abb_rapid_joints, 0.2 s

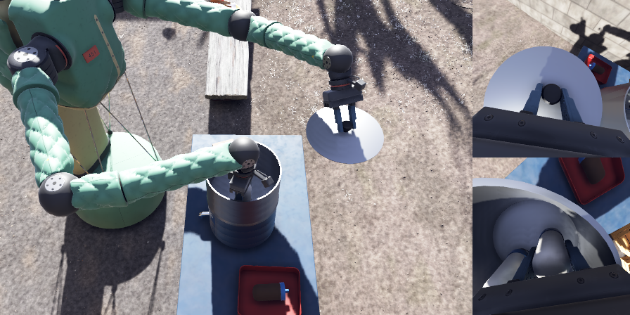R joints 91 48 -87 88 -90 93 39, 878 -322 940, 0 0 -100, 4 -100 0, 52. L joints 84 9 -56 51 -108 74 -13, 1112 -47 1073, 41 -47 -78, -75 -66 0, 33. Torso joints 565. Base. Camera 1163 -1043 2144, -24 56 -80, 92 39 0
T_ROB_R: MoveAbsJ [91.4,47.6,-87.2,88.5,-89.8,93.3,38.9], vmax, fine, tool0;
T_ROB_R: g_MoveTo 51.6;
T_ROB_L: MoveAbsJ [84.3,9.2,-55.6,51.5,-108.4,73.6,-12.8], vmax, fine, tool0;
T_ROB_L: g_MoveTo 33.2;
Set_torso [564.6];
Set_base [0.0,0.0,0.0];

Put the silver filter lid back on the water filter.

T_ROB_R: MoveAbsJ [91.1,47.6,-86.7,88.7,-90.0,93.6,66.6], vmax, fine, tool0;
T_ROB_R: g_MoveTo 39.5;
T_ROB_L: MoveAbsJ [84.3,9.2,-55.6,51.6,-108.3,73.6,-12.8], vmax, fine, tool0;
T_ROB_L: g_MoveTo 21.4;
Set_base [-0.1,0.0,0.0];
